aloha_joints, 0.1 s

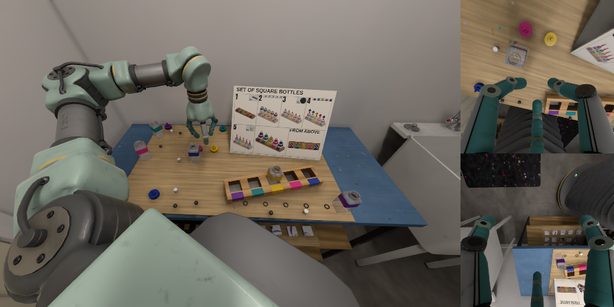R joints -7 112 22 117 -101 113 87, 334 -419 278, 0 0 -100, 0 100 0, 142, tips 0 -82 147, 71 41 147, -71 41 147. L joints 106 68 -98 114 -119 115 -4, 414 363 177, 0 -1 -100, 98 -21 0, 41, tips 0 28 147, 25 -14 147, -25 -15 146. Torso joints 344. Base. Head 32 47. Camera 91 43 559, 57 37 -73, 54 -84 0
[1.856, 1.190, -1.711, 1.995, -2.078, 2.003, -0.067, 0.29, 0.000, 0.028, 0.147, 0.025, -0.014, 0.147, -0.025, -0.015, 0.146, -0.118, 1.955, 0.387, 2.051, -1.756, 1.964, 1.517, 1.00, 0.000, -0.082, 0.147, 0.071, 0.041, 0.147, -0.071, 0.041, 0.147, 0.344, 0.000, 0.000, 0.000, 0.565, 0.820]

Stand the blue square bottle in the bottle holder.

[1.822, 1.311, -1.752, 1.953, -2.131, 1.959, -0.167, 0.29, 0.000, 0.028, 0.147, 0.024, -0.015, 0.147, -0.025, -0.015, 0.146, -0.120, 1.957, 0.388, 2.049, -1.756, 1.963, 1.517, 1.00, 0.000, -0.082, 0.147, 0.071, 0.041, 0.147, -0.071, 0.041, 0.147, 0.344, 0.000, 0.000, -0.001, 0.565, 0.820]
